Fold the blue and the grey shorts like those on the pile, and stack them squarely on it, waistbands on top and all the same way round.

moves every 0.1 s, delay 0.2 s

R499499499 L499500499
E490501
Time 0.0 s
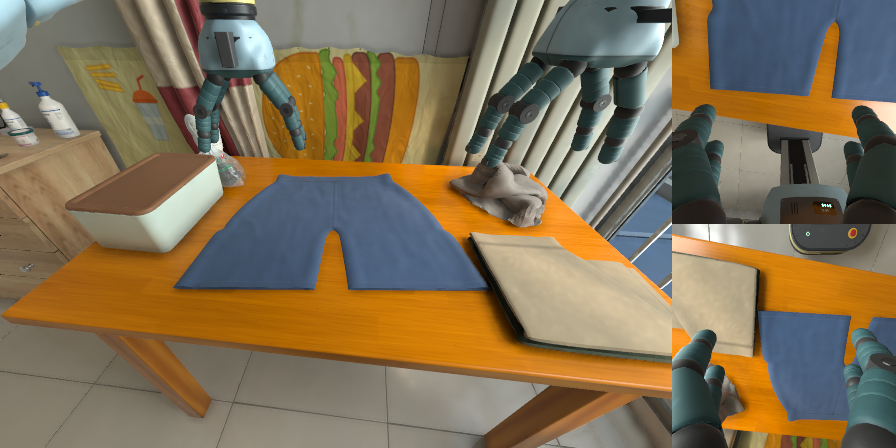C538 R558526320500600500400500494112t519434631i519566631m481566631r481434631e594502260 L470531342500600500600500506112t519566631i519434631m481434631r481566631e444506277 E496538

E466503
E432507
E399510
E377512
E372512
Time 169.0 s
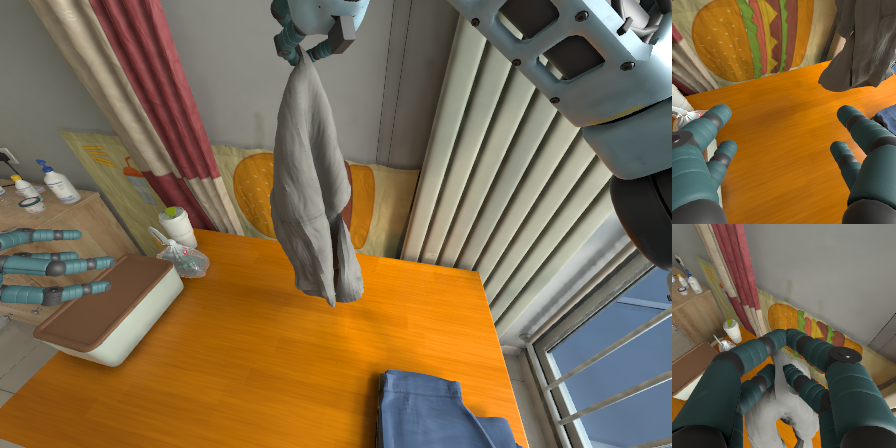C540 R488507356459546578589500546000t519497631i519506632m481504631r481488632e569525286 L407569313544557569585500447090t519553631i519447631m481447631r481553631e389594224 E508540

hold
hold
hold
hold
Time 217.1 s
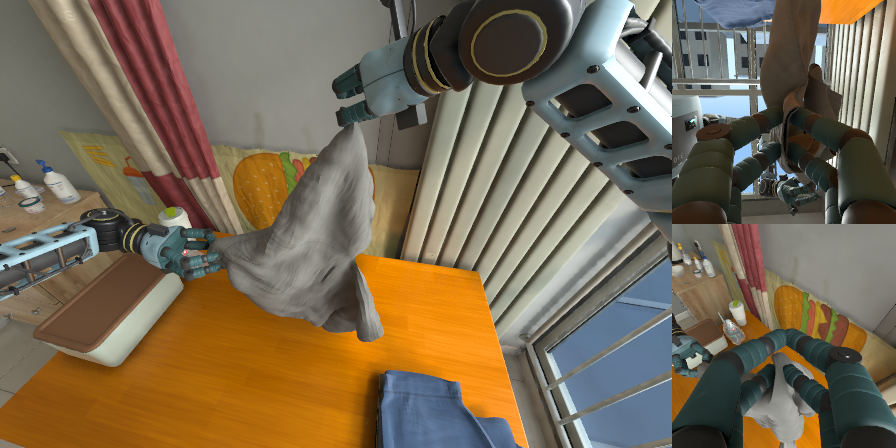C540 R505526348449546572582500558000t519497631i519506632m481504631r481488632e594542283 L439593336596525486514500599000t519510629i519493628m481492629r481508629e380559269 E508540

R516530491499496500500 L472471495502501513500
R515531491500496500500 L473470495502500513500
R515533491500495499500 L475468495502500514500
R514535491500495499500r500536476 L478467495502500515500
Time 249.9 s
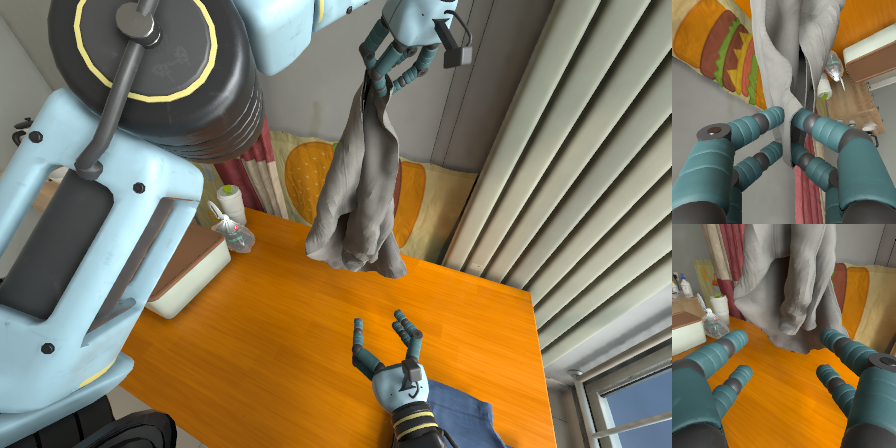C541 R517614308477509597597499523061t519462631i519539631m481539631r481461631e557615183 L514523364470581551414500449000t518510629i519494628m481492629r481508629e473510295 E517541

hold
hold
hold
hold
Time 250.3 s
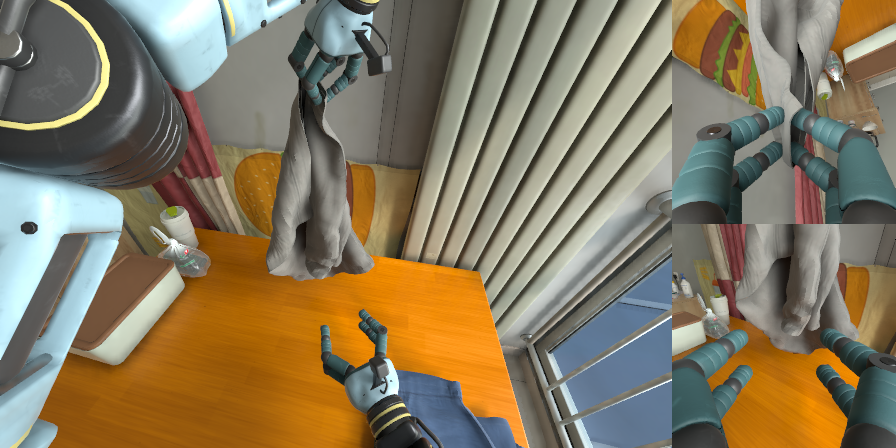C540 R504615309461509592592499539061t519462631i519539631m481539631r481461631e564616193 L492523364463581546423500436000t518510629i519494628m481492629r481508629e463510290 E508540

hold
hold
hold
hold
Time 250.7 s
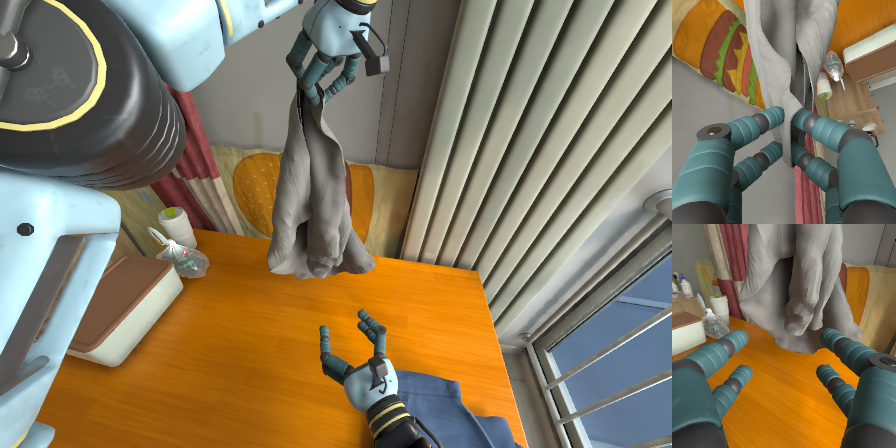C540 R504615309461509592592499539061t519462631i519539631m481539631r481461631e564616193 L492523364463581545423500436000t518510629i519494628m481492629r481508629e463510290 E508540

hold
hold
hold
hold
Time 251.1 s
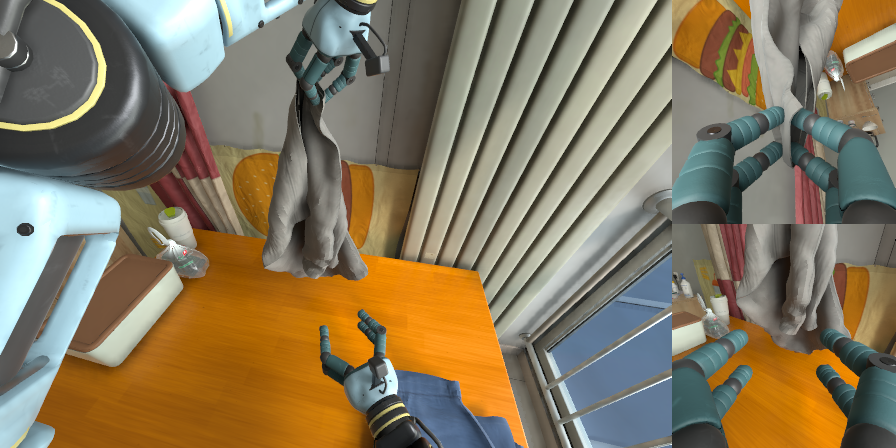C540 R504615309461509592592499539061t519462631i519539631m481539631r481461631e564616193 L492523364463581545423500436000t518510629i519494628m481492629r481508629e463510290 E508540

hold
hold
hold
hold
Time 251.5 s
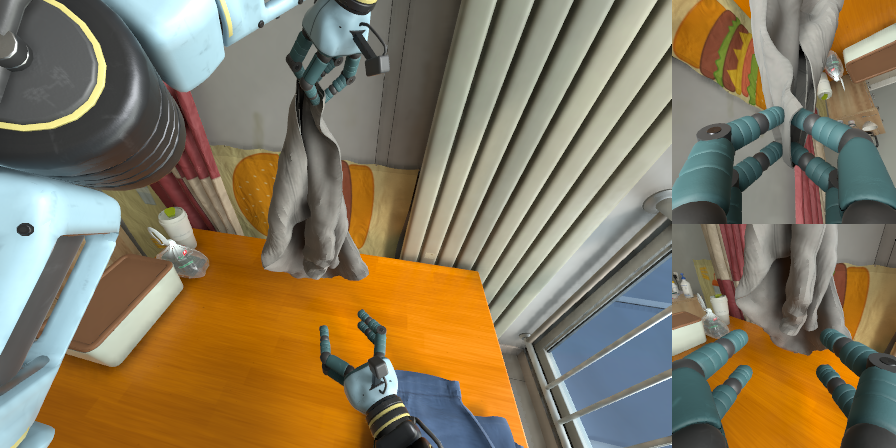C540 R504615309461509592592499539061t519462631i519539631m481539631r481461631e564616193 L492523364463581545423500436000t518510629i519494628m481492629r481508629e463510290 E508540

hold
hold
hold
hold
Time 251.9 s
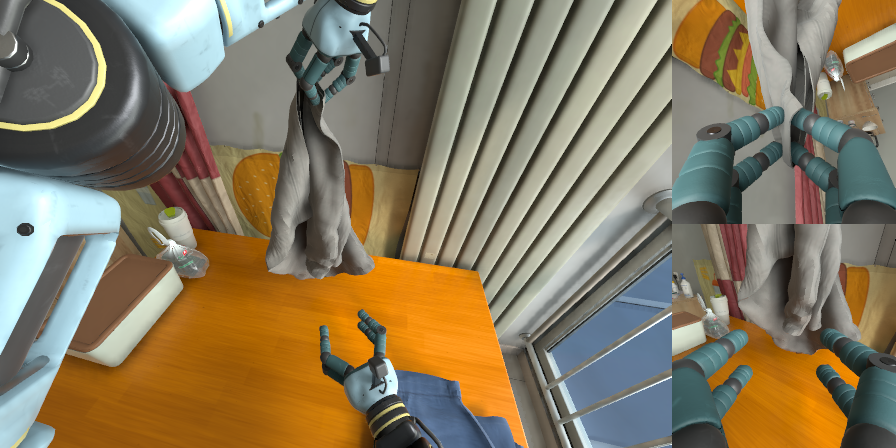C540 R504615309461509592592499539061t519462631i519539631m481539631r481461631e564616193 L492523364463581545423500436000t518510629i519494628m481492629r481508629e463510290 E508540

hold
hold
hold
hold
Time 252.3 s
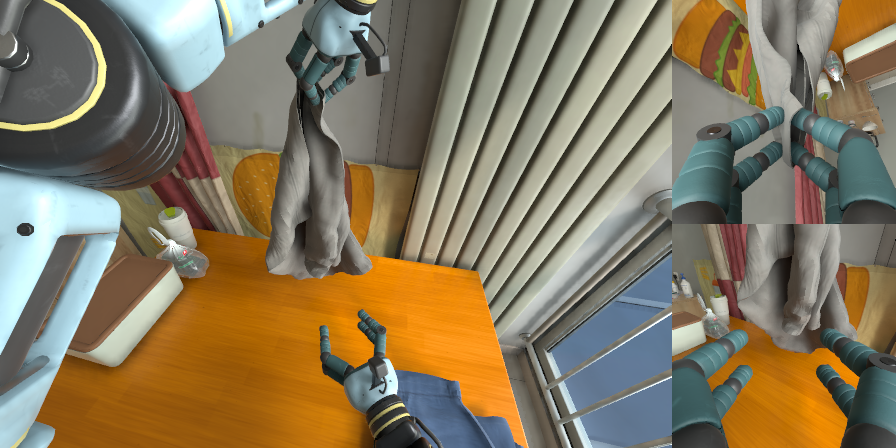C540 R504615309461509592592499539061t519462631i519539631m481539631r481461631e564616193 L492523364463581545423500436000t518510629i519494628m481492629r481508629e463510290 E508540

hold
hold
hold
hold
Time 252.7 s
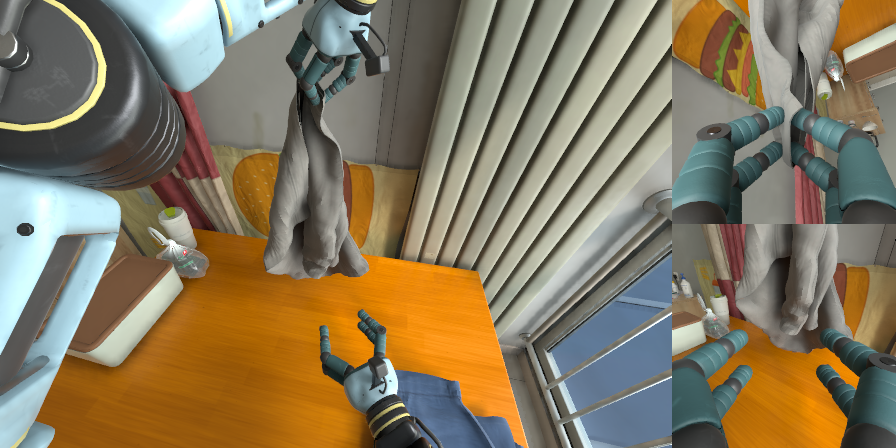C540 R504615309461509592592499539061t519462631i519539631m481539631r481461631e564616193 L492523364463581545423500436000t518510629i519494628m481492629r481508629e463510290 E508540

hold
hold
hold
hold
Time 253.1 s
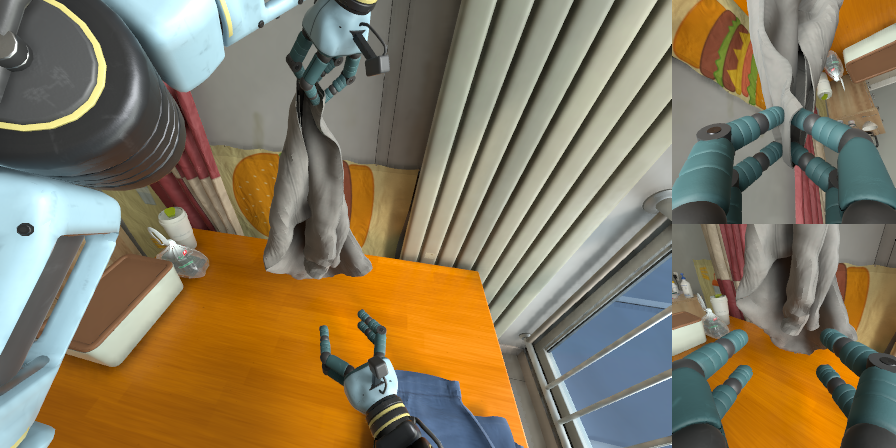C540 R504615309461509592592499539061t519462631i519539631m481539631r481461631e564616193 L492523364463581545423500436000t518510629i519494628m481492629r481508629e463510290 E508540

hold
hold
hold
hold
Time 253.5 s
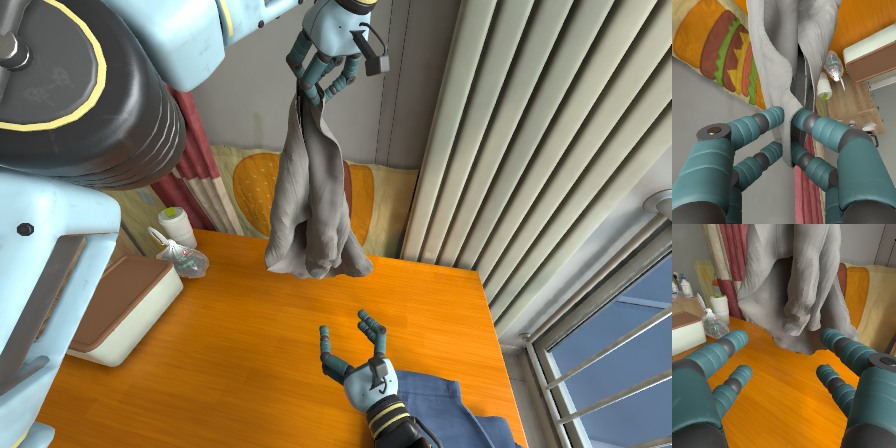C540 R504615309461509592592499539061t519462631i519539631m481539631r481461631e564616193 L492523364463581545423500436000t518510629i519494628m481492629r481508629e463510290 E508540

hold
hold
hold
hold
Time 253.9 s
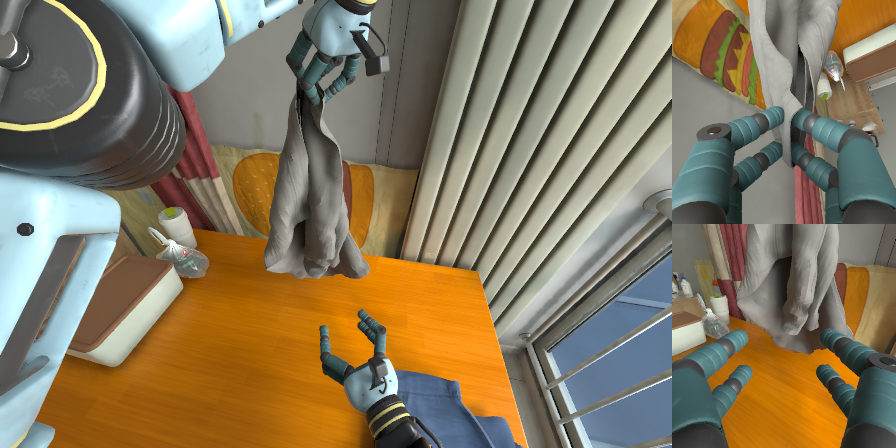C540 R504615309461509592592499539061t519462631i519539631m481539631r481461631e564616193 L492523364463581545423500436000t518510629i519494628m481492629r481508629e463510290 E508540

hold
hold
hold
hold
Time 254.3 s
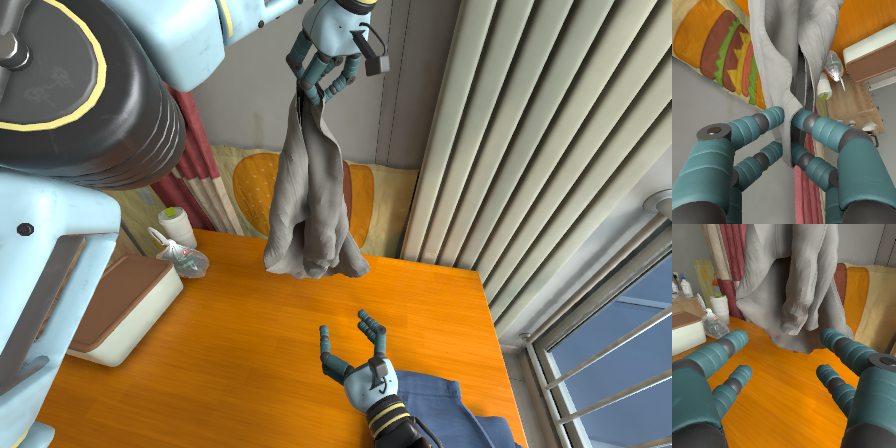C540 R504615309461509592592499539061t519462631i519539631m481539631r481461631e564616193 L492523364463581545423500436000t518510629i519494628m481492629r481508629e463510290 E508540

hold
hold
hold
hold
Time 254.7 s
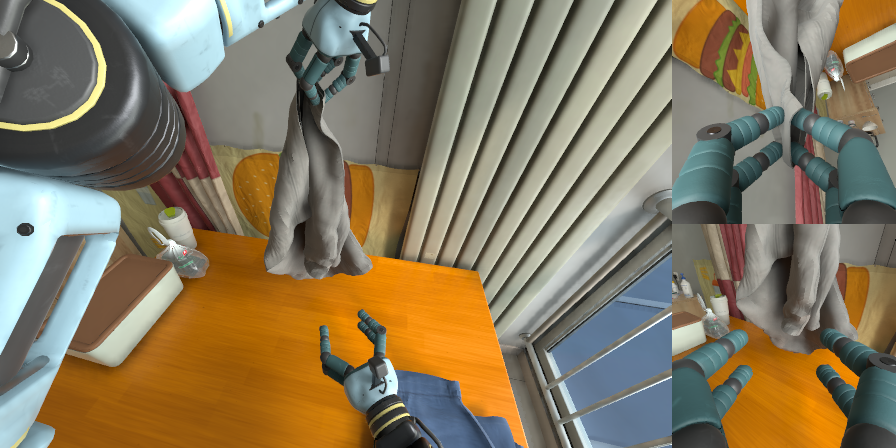C540 R504615309461509592592499539061t519462631i519539631m481539631r481461631e564616193 L492523364463581545423500436000t518510629i519494628m481492629r481508629e463510290 E508540

hold
hold
hold
hold
hold
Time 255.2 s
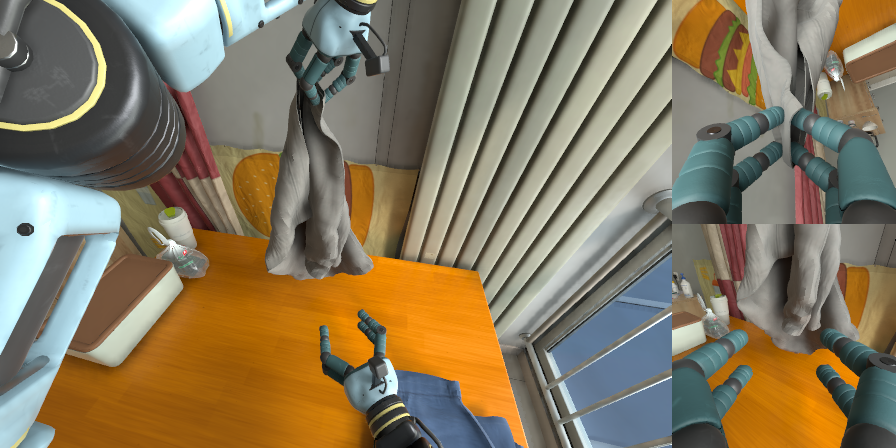C540 R504615309461509592592499539061t519462631i519539631m481539631r481461631e564616193 L492523364463581545423500436000t518510629i519494628m481492629r481508629e463510290 E508540

hold
hold
hold
hold
